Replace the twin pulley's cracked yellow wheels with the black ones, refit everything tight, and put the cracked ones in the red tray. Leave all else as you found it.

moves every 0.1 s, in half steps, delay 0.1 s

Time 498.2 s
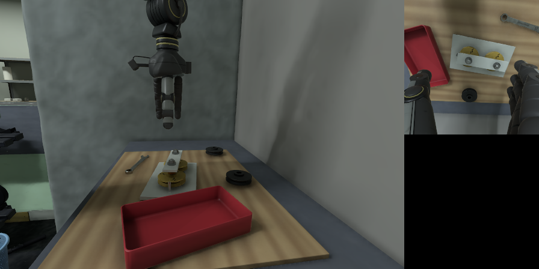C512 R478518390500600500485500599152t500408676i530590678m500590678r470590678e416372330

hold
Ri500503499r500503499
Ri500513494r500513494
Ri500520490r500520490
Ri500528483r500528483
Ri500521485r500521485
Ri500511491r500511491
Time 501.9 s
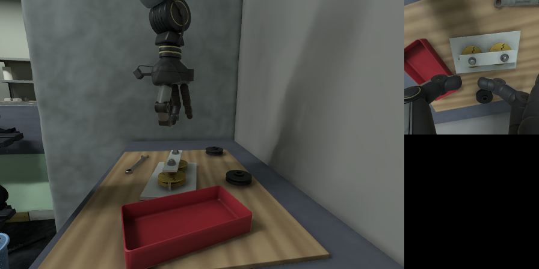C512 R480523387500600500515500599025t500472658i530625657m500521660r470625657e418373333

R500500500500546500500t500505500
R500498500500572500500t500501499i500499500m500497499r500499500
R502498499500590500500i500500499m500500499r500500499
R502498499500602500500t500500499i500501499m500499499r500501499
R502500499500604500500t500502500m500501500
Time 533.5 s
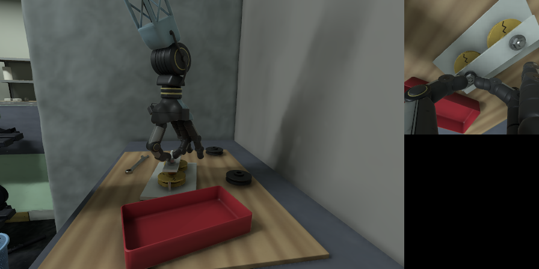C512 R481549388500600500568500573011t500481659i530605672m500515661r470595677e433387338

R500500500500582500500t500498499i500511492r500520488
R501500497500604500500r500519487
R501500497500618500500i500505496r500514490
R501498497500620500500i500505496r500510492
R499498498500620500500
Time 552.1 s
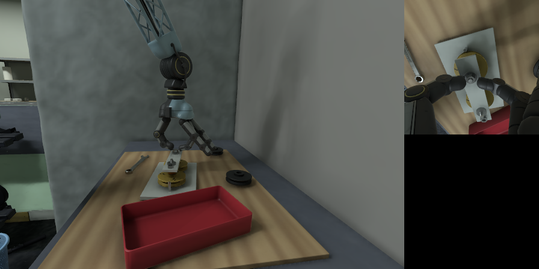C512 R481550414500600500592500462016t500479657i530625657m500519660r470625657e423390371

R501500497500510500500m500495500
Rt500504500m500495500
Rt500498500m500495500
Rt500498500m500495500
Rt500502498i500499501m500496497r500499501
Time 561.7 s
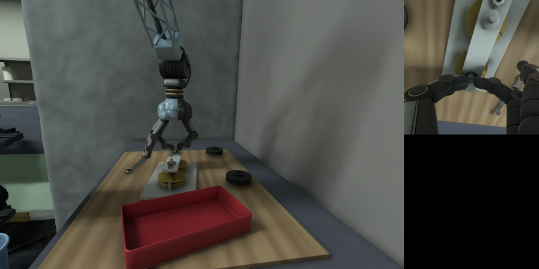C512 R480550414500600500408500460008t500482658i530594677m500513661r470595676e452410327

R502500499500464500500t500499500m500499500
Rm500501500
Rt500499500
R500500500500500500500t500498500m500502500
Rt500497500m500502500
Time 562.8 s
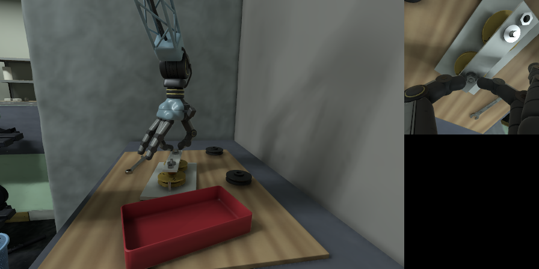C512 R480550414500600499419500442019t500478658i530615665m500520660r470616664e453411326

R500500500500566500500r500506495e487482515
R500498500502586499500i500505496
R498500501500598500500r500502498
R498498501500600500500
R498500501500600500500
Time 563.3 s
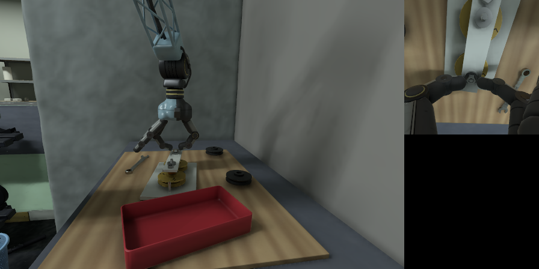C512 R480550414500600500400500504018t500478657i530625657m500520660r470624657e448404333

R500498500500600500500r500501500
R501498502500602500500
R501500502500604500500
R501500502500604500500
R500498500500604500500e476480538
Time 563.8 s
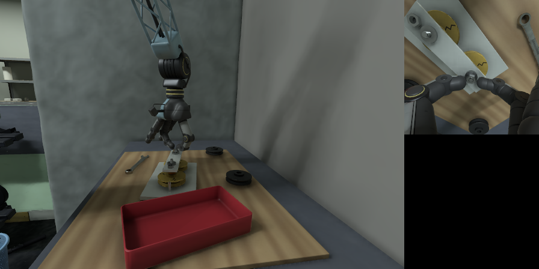C512 R480550414500600500441500581018t500478657i530625657m500520660r470625657e441397344

R502498499500606500500
R502500499500608500500
R500500500500608500500
R500500500500608500500
R502500499500610500500
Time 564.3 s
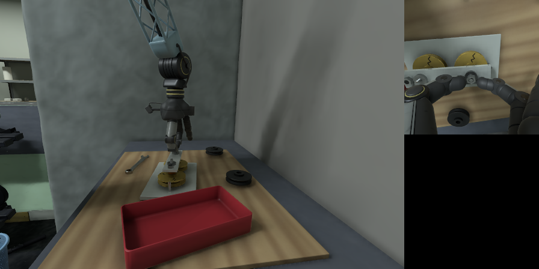C512 R480550414500600500530500595018t500478657i530625657m500520660r470625657e434392355

R502500499500612500500
R500500500500612500500
R500498500500612500500
R501498497500614500500
R502500499500612500500
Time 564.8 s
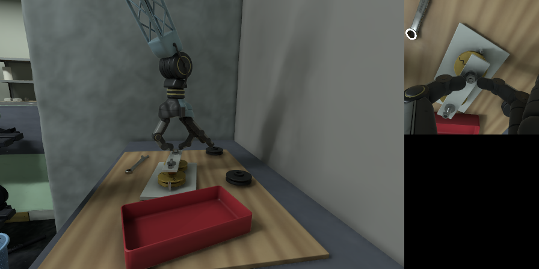C512 R481550414500600500596500528018t500478657i530625657m500520660r470625657e425390367

R499500498500598500500
R500500500500580500500t500502501m500498500
R499500498500550500500t500505501m500495500
R500500500500524500500t500505500m500495500
Rt500505500m500495500
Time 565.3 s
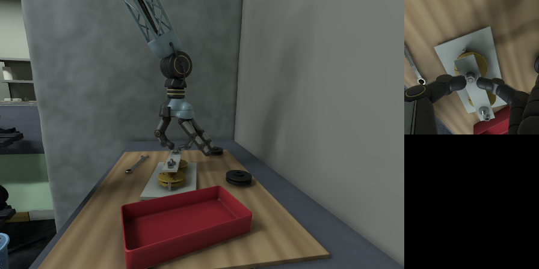C512 R481550414500600500592500460013t500480658i530625657m500517660r470625657e421390374

Rt500499500m500495500
Rm500495500
R502500499500500500500t500500499m500499499
Rt500504497i500498502m500495496r500498501
R498500501500488500500t500508496i500494505m500490494r500494505
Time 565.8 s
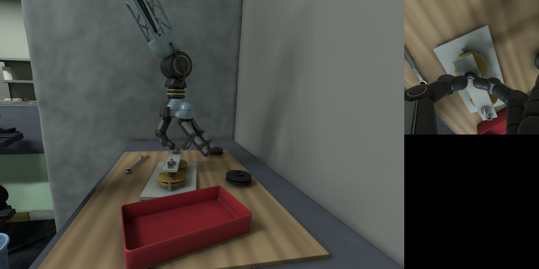C512 R481550414500600500591500459009t500481658i530625657m500513660r470625657e421390374

R498500501500466500500t500509495i500491508m500487492r500491507
R500500500500438500500i500492507r500492506
R500500500500410500500t500509495i500492506m500486492r500495504
R500500500500392500500i500492506r500498501e533506452
R498500501500386500500i500494504
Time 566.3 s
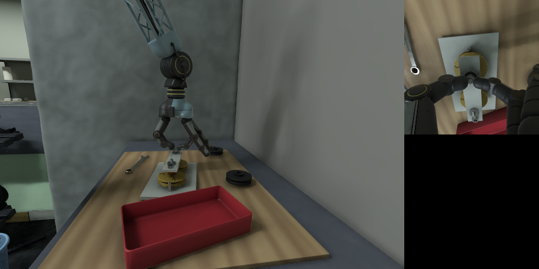C512 R481550414500600500600500506008t500481658i530612667m500513660r470609670e425390367

R497500499500388500500r500500499
R497500499500388500500
R497500499500386500500
R499500498500386500500
R499500498501388502500
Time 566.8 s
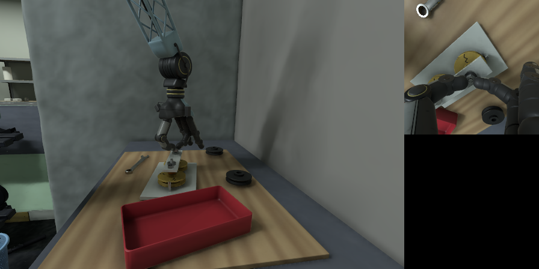C512 R480550415500600500549500587008t500482658i530604673m500513660r470603674e433392356

R499500498501390502500e538518445
R498500496500390500500
R498500496500392500500
R499500498500396500500
R501500497501398502500
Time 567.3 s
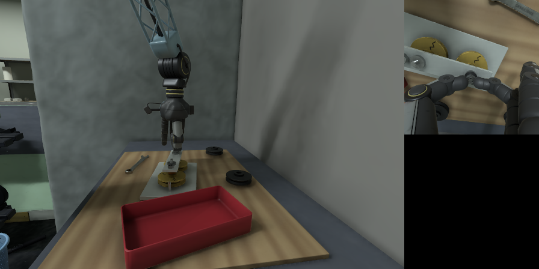C512 R480550414500600500457501590008t500482658i530604673m500513660r470602674e441397344

R501500497500398500500
R501500497500398500500e533530452
R501500497500398500500
R501500497501400502500
R501500497500400500500
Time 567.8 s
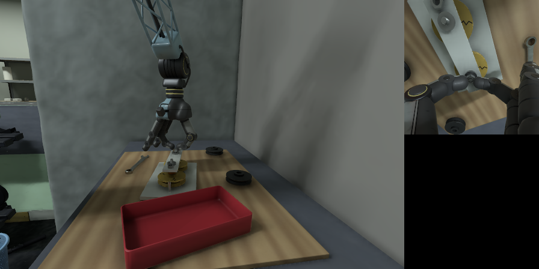C512 R480550414500600500403500523008t500482658i530604673m500513661r470602674e448404333

R501500497500402500500
R501500497500410500500
R502500499501426502500
R502500499500446500500
R502498499500468500500
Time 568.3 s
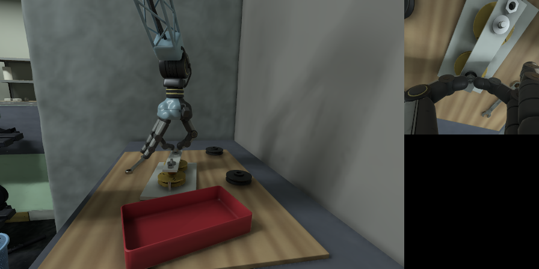C512 R480550414500600500414500449008t500482658i530604673m500513661r470602674e453411326

R502496499500484500500
hold
hold
hold
Rt500505497i500502499m500493496r500503498
R500498500t500499500i500501500m500499500r500501500
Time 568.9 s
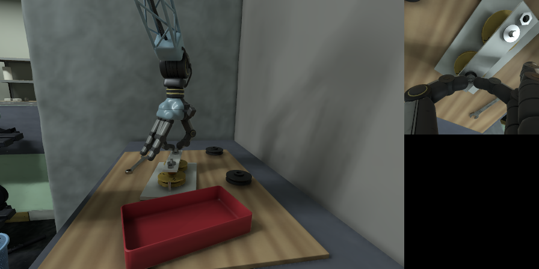C512 R480549414500600500420500440008t500482658i530604673m500513661r470602674e454411325

R500498500502504499500m500501500
R500500500
R500500500500504500500t500498500i500499501m500502500
R500502500500508500500t500497500i500505497m500504500r500506496
R500502500500526500500t500496500i500513491m500506500r500513491e498496505
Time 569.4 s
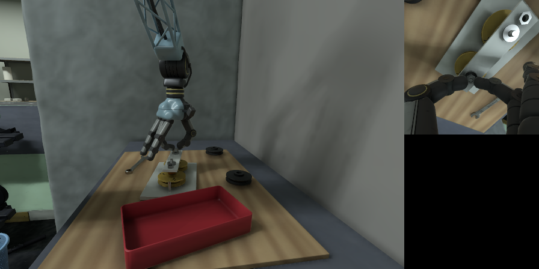C512 R480549414500600500419500442011t500481658i530604673m500515661r470603673e453411325

R497500499500548500500t500498499i500510493m500504499r500516489
R498500501500574500500i500513490r500514489
R499498503500590500500i500510492r500509493
R500500500498598501500i500507494
R500498500500600500500i500504496r500505496e477472535
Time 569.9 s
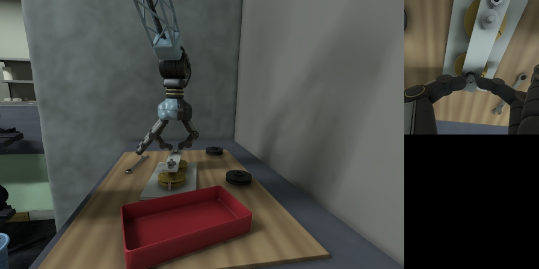C512 R480550414500600500400500493018t500478657i530621660m500519660r470620661e449405332

R498500501500600500500t500500501i500503497r500503497
R500500500500602500500i500505496r500502498
R501500502500602500500r500502498
R501498502500602500500i500504497r500504496
R500498500500602500500i500501499
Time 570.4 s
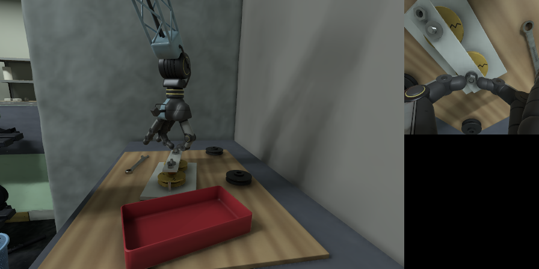C512 R480550414500600500432500573018t500478658i530625657m500519660r470622660e443398342

R500498500500604500500
R500500500498606501500r500504496
R501500502500608500500r500503497
R501500502500608500500i500502498
R502500499500608500500
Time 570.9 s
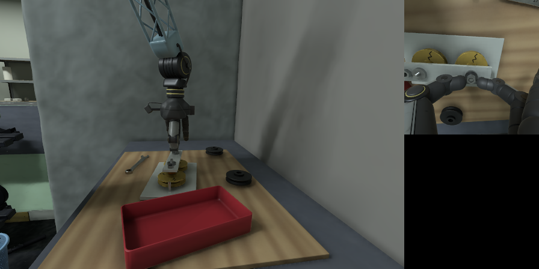C512 R480550414500600500518500598018t500478658i530623659m500519660r470621660e435393354

R502498499500606500500
R501500497500594500500t500503500i500502498m500498500e478492532
R500500500500560500500t500505500m500495500
R499500498500526500500t500505500
R500500500500506500500t500504500m500495500
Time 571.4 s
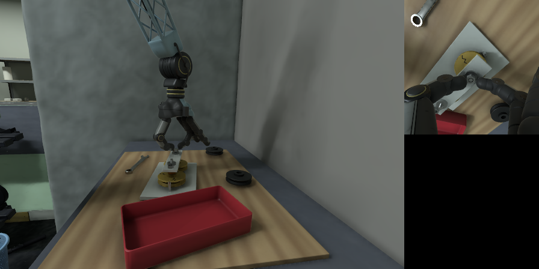C512 R481550414500600500580500561012t500481658i530622660m500516660r470621660e430391361

Rt500499500m500495500
Rm500495500
Rt500502498i500502498m500497498r500503497
Rt500506496i500499501m500493495r500499500
R497500499500490500500t500509495i500495504m500488492r500496503
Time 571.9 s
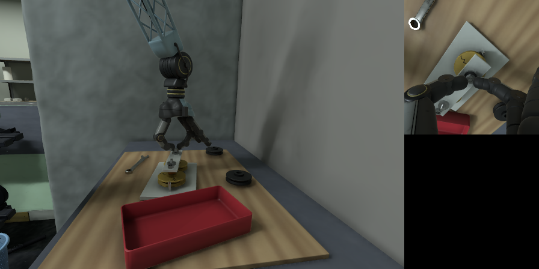C512 R481550414500600500580500560008t500481658i530621660m500513661r470620661e430391361

R500498500500474500500i500492506r500494505
R498498501500444500500t500510495i500492506m500487492r500495504
R497498499500414500500i500492506r500496503
R497498499500394500500i500492505
R497498499500390500500t500509495i500494504m500486492r500497502
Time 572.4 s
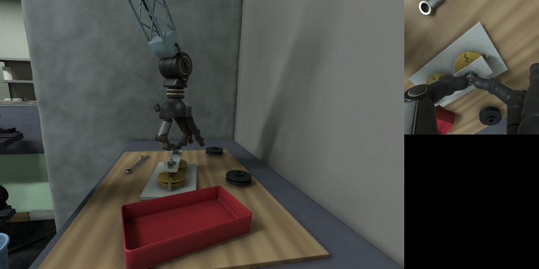C512 R481550414500600500546500589008t500482658i530611668m500514661r470611668e434393355

R497500499500390500500
R497500499500392500500i500495502
R499500498501392502500
R499500498501394502500i500496502r500499501
R499498498500396500500i500494503
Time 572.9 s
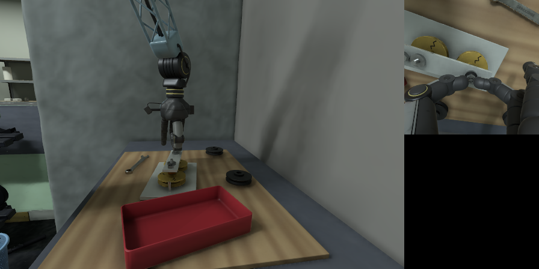C512 R480550414500600500454500589008t500482658i530602673m500514661r470608670e442398343

R499500498500396500500
R499500498500396500500e532532450
R499500498500414500500i500497501r500501499
R499500498502440499500
R499498498500462500500
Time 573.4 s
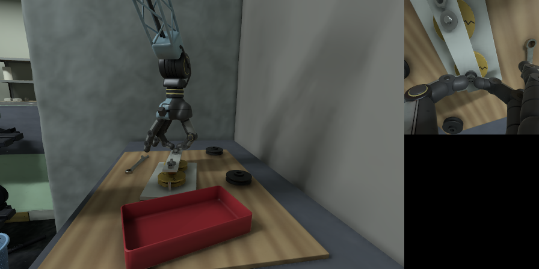C512 R480549414500600500403500526008t500482658i530596676m500514661r470605672e448404333

R501496497501476502500
R501496497500488500500
hold
R499498498500500500500
hold
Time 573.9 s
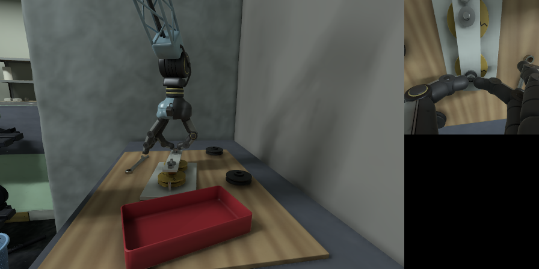C512 R480549414500600500401500510008t500482658i530595676m500514661r470603674e449405332

hold
R500496500
R500490500
R500478500
R499472503
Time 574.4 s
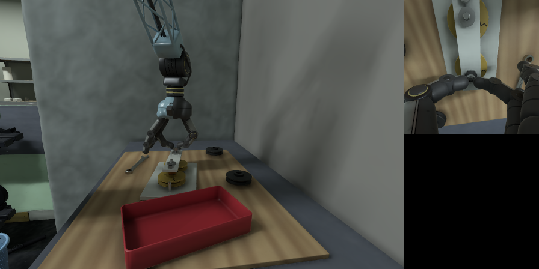C512 R480548414500600500401500510008t500482658i530595676m500514661r470603674e448404331

R499484516
R498504529
R499522536
R500530529
R500530515
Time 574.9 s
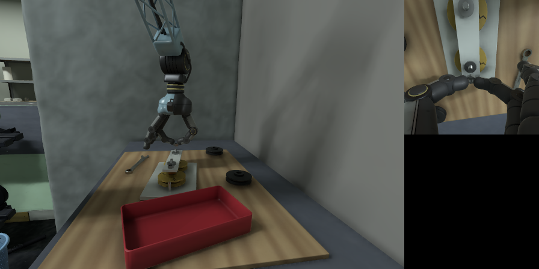C512 R480547419500600500401500510008t500482658i530595676m500514661r470603674e448405334

R500526504t500507497m500489494r500504498
R500514500t500502499m500496498r500502499
R499504498t500499500m500501500r500499500
Rr500498501
Rt500498500m500502500
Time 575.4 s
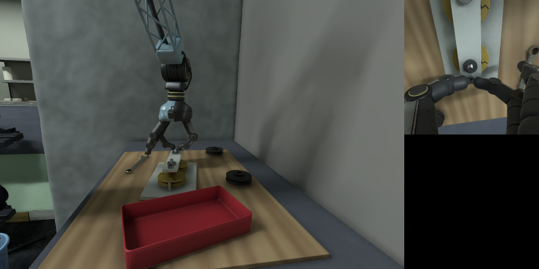C512 R480552421500600500401500510008t500482659i530595676m500514661r470604673e450408337

Rt500497500i500510495m500504500r500507496
Rt500495500i500517491m500506500r500514490
Rt500496499i500517490r500516489
Rt500498499i500516489r500509493
Ri500514490
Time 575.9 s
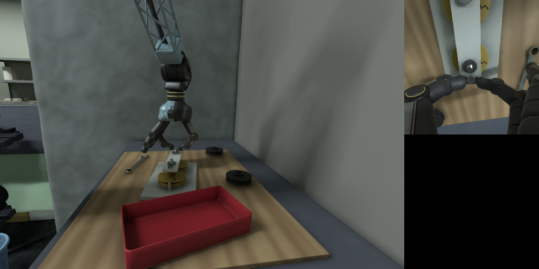C512 R480552420500600500401500510019t500477658i530611667m500520661r470614666e450408337

R501494497500502500500t500499500i500511492m500502500r500505496
R500486491500506500500t500495500m500505499r500505496
R501480473500512500500t500492500i500502498m500508499r500505496
R501480449500520500500t500489501m500510500r500505495
R503484430500524500500i500502498r500505495
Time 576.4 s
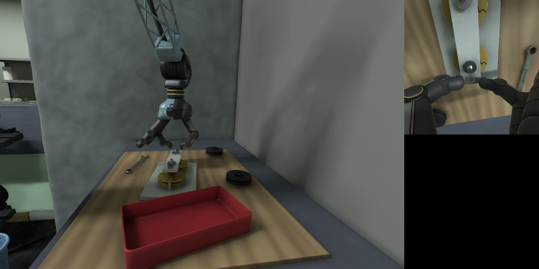C512 R480549417500600500401500516030t500472658i530623659m500526660r470620661e448404334

R502492424500526500500t500495500i500504497
R502498433500524500500r500503497
R502502451500518500500i500502498
R500502471498518501500r500503497e495492485
R501500488498526501500r500503497
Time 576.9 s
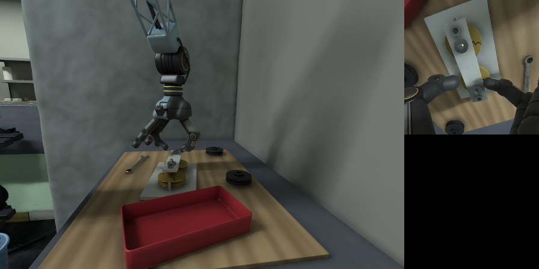C512 R480548402500600500406500535042t500466658i530625657m500532660r470618663e444398326

R499500498500548500500r500503497
R498500501500576500500r500503497
R499500503500596500500r500504496
R501500502500606500500
R501500502500608500500r500506495
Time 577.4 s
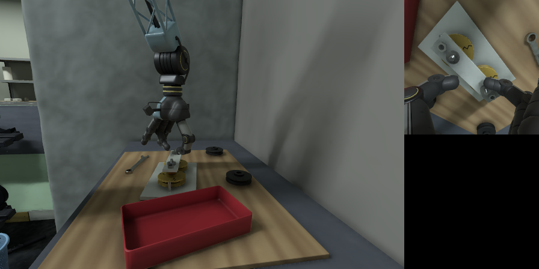C512 R480548401500600500434500575043t500466658i530625657m500532660r470615665e441394332

R500498500500608500500
R501498502500608500500
R502498499500610500500r500505496
R502500499500612500500r500505496
R502500499500612500500r500505496e475490542
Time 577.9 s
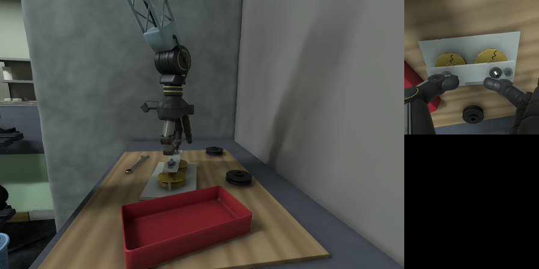C512 R480548401500600500533500595043t500466658i530625657m500532660r470619662e432388347

R502500499500612500500r500504496
R502498499500614500500
R502500499500616500500
R500500500500598500500
R499500498500568500500
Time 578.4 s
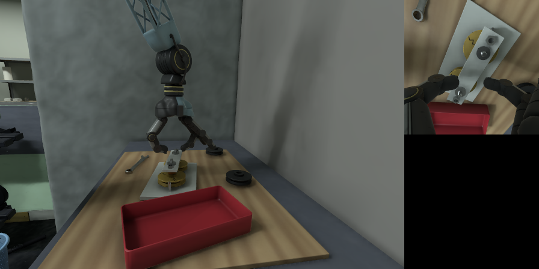C512 R481548401500600500597500524043t500466658i530625657m500532660r470624657e425386359

R499498498500536500500
R500498500500514500500
hold
hold
R500502500
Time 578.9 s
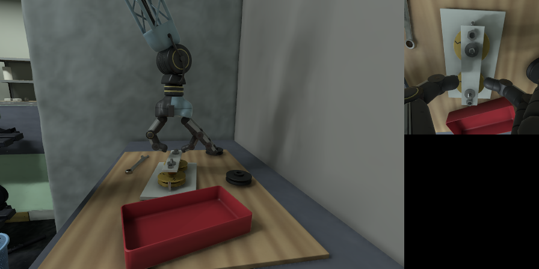C512 R481548401500600500600500500043t500466658i530625657m500532660r470624657e424386361

R500512500500498500500
R499522498
R499530498
R499528498
R500518500
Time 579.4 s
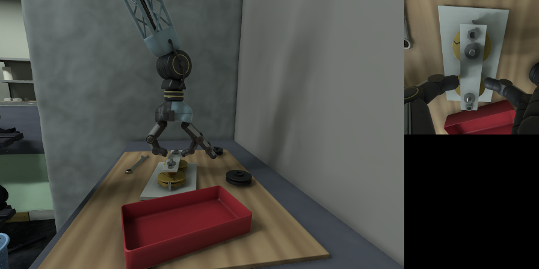C512 R481553401500600500600500501043t500466658i530625657m500532660r470624657e427389362

R500506500
hold
Rt500503500m500498500
Rt500507500m500494500
Rt500510500m500491500
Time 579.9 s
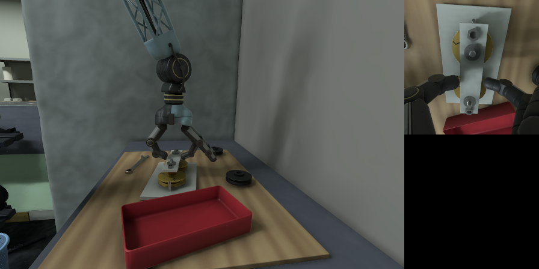C512 R481554401500600500600500501038t500468658i530625657m500530660r470624657e427389362

Rt500511500m500489500
Rt500500499i500499501m500498498r500499501
Rt500505496i500495505m500489493r500495505
Rt500510493i500493506m500481488r500493506
Rt500514493i500493506m500478488r500493506
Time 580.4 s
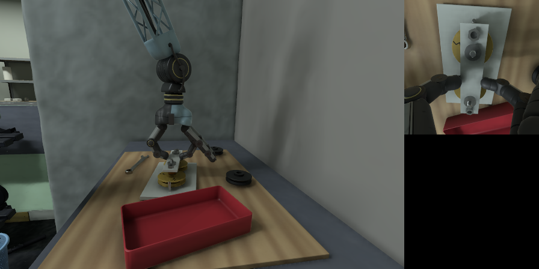C512 R481554401500600500600500501033t500470658i530621660m500526660r470621660e427389362

Rt500516493i500492506m500476488r500492506
Ri500492506r500492506
Ri500492506r500492506
Rt500516492i500492505r500492505
Ri500493505r500493505
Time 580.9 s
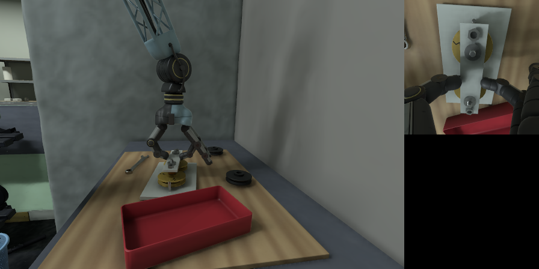C512 R481554401500600500600500501033t500470659i530609669m500526660r470609669e427389362

hold
Ri500496502r500496502
R500498500i500501499r500502499
R500494500r500502498
R500490500i500498501r500499500
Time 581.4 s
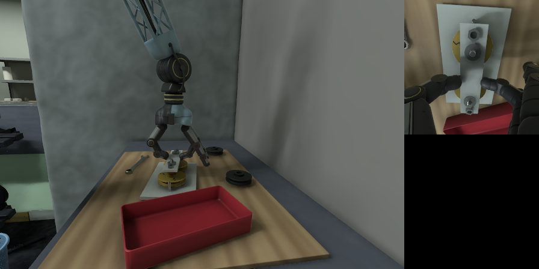C512 R481554401500600500600500501032t500470659i530606671m500526661r470606671e427389362

R500488500
Rr500495503
Ri500497501r500495503
hold
Ri500497501r500498501
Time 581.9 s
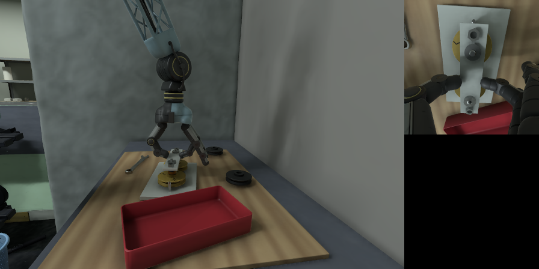C512 R481553401500600500600500501032t500470659i530600674m500526661r470599675e426388362

R500492500i500496502
R500484500i500495502
R498472501
R499456498
R500450496500498500500
R513460481500494500500
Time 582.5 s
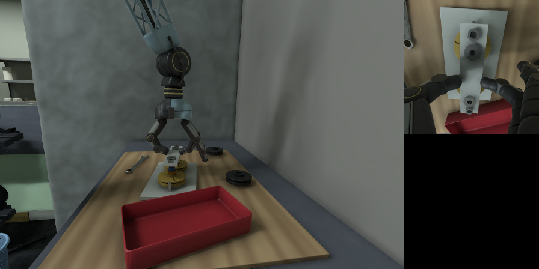C512 R481547401500600500600500501032t500470659i530595676m500526661r470599675e423384360

R525480464498490501500
R546498441500486500500
R557506427500484500500
R564514415500482500500
R565518413500480500500
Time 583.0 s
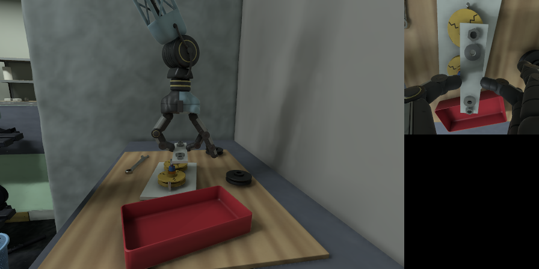C512 R488544390500600500599500511032t500470659i530595676m500526661r470599675e426385353

R564522413500478500500
R565522413500480500500
R564524413500480500500
R564524415500480500500
R558522420500482500500
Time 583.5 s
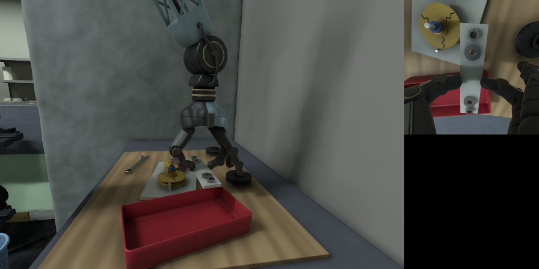C512 R504551369500600500596500528032t500470659i530595676m500526661r470599675e438392338

R551520430501484497500
R540514448501488497500
R526508466499492498500
R513502485500496500500
R504498494
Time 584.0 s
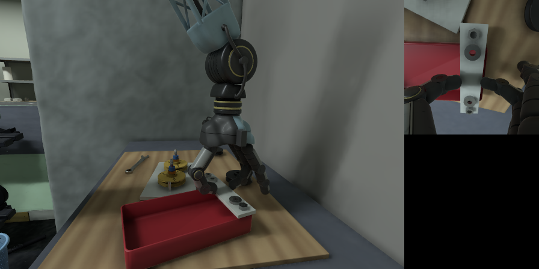C512 R516556352500600500591500541032t500470659i530595676m500526661r470599675e445399327

hold
hold
hold
R503500503
R506504504
